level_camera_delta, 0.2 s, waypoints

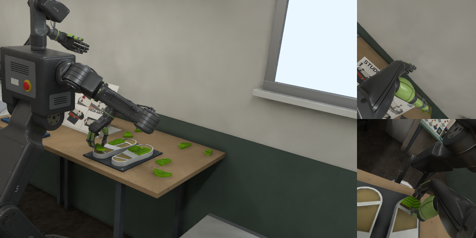R -311 682 1654, 0 100 2, -78 1 -63, 27, tips 15 25 124, 24 67 125, 6 67 125, -10 43 56, -22 42 51. L -498 282 2135, 98 16 -15, -7 -43 -90, 96, tips 15 12 123, 21 -106 124, 4 -106 125, -13 -107 122, -28 -104 102. Base. Camera 1545, 3 30 95, 100 -9 0

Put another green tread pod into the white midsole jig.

R502502500500500500485t501516496i499492498m500492497r500499500l500500500 L500500500500500500500 B501500500
